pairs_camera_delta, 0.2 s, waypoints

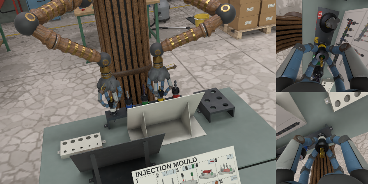R -156 63 1633, 10 84 54, -55 -40 73, 43, tips 0 -31 179, 32 -1 178, 0 31 178, -31 0 178. L 134 3 1678, 10 84 53, 93 11 -36, 42, tips 0 31 178, 31 0 177, 0 -30 177, -30 0 177. Base. Camera 1884, -10 -84 -53

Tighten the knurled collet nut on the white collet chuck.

R: position x=+0 y=-1 z=+0 rotation rx=+2.7 ry=+22.8 rz=+14.3 grip=-16 thumb thumb_x=+0 thumb_y=+14 thumb_z=-7 index index_x=-19 index_y=+1 index_z=-10 middle middle_x=-1 middle_y=-17 middle_z=-9 ring ring_x=+17 ring_y=+0 ring_z=-10 | L: position x=+0 y=-1 z=-1 rotation rx=+2.7 ry=+22.8 rz=+14.3 grip=-15 thumb thumb_x=+0 thumb_y=-12 thumb_z=-5 index index_x=-18 index_y=+1 index_z=-8 middle middle_x=+1 middle_y=+17 middle_z=-8 ring ring_x=+15 ring_y=+0 ring_z=-7 | base forward=+0 left=+0 turn_left=+0.0
